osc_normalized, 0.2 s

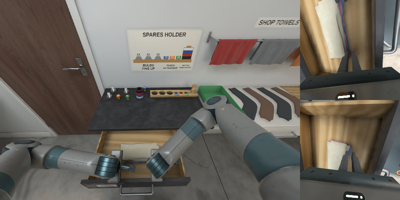R 382 -27 716, 34 1 -94, -94 -2 -34, 14. L 378 160 717, 34 0 -94, -94 -2 -34, 13. Base. Head 0 42. Camera 138 1 1433, 74 0 -67, 0 -100 0

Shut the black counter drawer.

[-0.002, -0.001, 0.014, -0.002, 0.004, 0.001, 0.16, 0.006, -0.005, 0.014, 0.012, 0.015, 0.000, 0.47, 0.000, 0.000, 0.000, 0.000, 0.000]
